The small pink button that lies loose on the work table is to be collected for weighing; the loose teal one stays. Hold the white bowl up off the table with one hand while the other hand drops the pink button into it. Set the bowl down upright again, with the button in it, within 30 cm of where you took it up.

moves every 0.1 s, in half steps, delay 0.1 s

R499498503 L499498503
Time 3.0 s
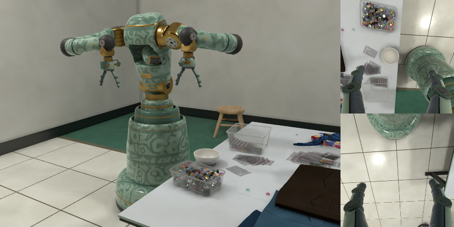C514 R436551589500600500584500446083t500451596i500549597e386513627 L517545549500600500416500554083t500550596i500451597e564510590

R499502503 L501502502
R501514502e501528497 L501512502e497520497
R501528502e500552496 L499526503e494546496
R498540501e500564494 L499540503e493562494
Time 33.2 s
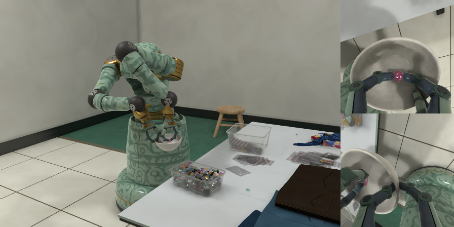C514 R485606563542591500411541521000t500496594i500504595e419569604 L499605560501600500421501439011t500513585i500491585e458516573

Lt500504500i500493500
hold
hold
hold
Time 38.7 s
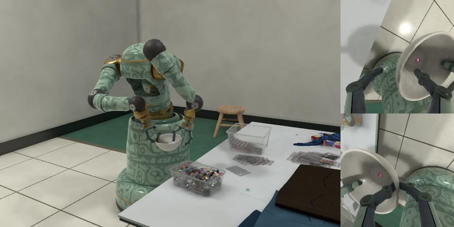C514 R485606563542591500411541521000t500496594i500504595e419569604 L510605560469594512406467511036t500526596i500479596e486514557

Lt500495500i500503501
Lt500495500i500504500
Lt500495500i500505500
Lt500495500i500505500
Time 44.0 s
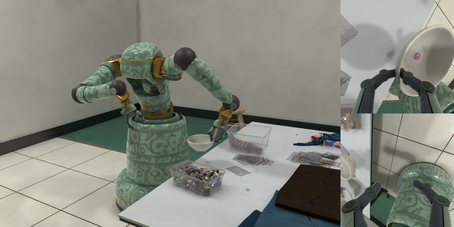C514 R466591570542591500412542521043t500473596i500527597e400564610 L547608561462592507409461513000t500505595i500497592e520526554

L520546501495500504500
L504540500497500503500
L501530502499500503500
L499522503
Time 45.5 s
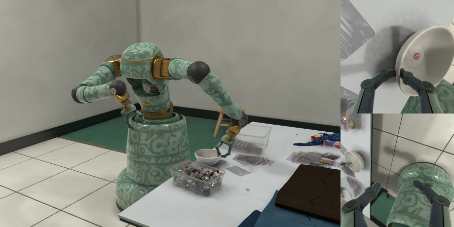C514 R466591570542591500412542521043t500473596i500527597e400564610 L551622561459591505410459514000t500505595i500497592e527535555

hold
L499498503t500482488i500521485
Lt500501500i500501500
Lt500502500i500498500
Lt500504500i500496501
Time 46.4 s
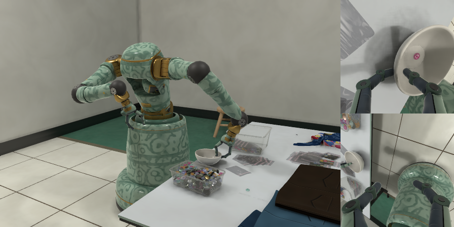C514 R466591570543591500412542521043t500473596i500527597e400564610 L550622561459591505410458514016t500515596i500488595e527535555

L504490500t500504501i500484503
L513472499i500496501
L521450498t500505501i500499500
L527430498t500504500i500502499e496466502
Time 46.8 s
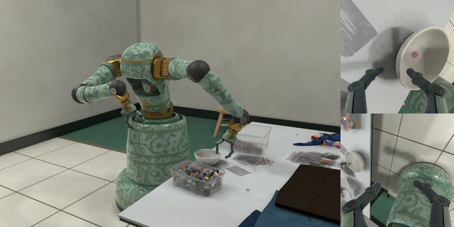C514 R466591570542591500412542521043t500473596i500527597e400564610 L553617561459591505410458514032t500519597i500477597e527532555

L531418496t500506500i500499500
L532416498i500498500
L527424498t500505500i500495500
L521438498
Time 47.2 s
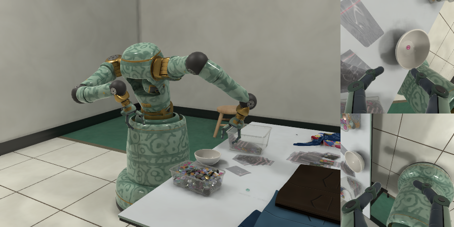C514 R466591570542591500412542521043t500473596i500527597e400564610 L559600560459591505410458514039t500525597i500476597e526525556

L513458501
hold
hold
L500498500
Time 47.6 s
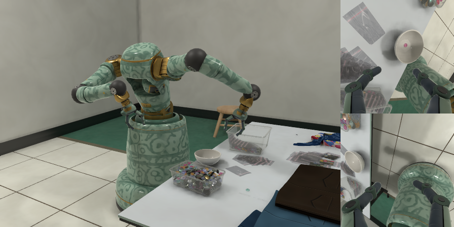C514 R466591570542591500412542521043t500473596i500527597e400564610 L561595560459591505410458514043t500527597i500473597e525523556

hold
L501498502
hold
hold
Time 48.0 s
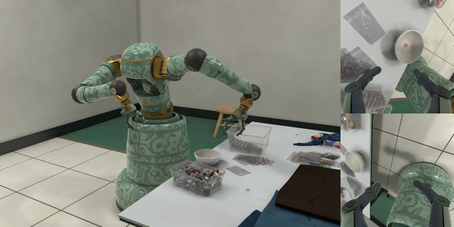C514 R466591570543591500412542521043t500473596i500527597e400564610 L561595560459591505410458514044t500527597i500473597e525523556

hold
hold
hold
hold
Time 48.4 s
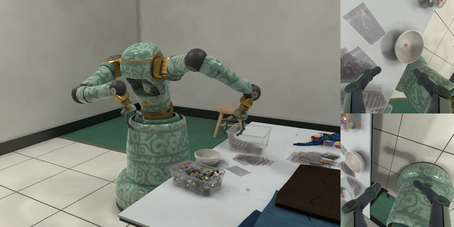C514 R466591570543591500412542521043t500473596i500527597e400564610 L561595560459591505410458514044t500527597i500473597e525523556

done
